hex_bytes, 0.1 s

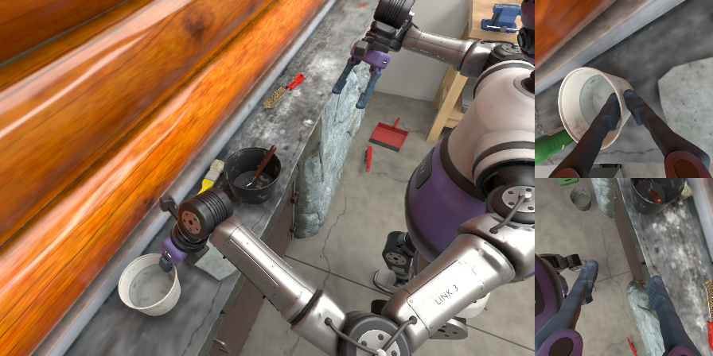R 192 460 679, -38 88 -27, -57 0 82, 70. L -237 594 292, -55 84 -1, 48 32 82, 3. Camera 663, -4 75 66, 100 5 0

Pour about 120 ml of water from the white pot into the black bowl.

8008008008008008004E0800800800800800800FFF
